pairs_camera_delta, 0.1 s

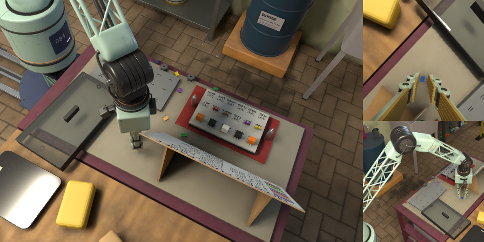R -142 58 969, -8 49 87, -17 -87 47, 26. Base. Camera 1800, 8 -49 -87

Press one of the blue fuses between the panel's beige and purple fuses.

position x=-1 y=+7 z=+12 | base forward=+0 left=+0 turn_left=+0.0
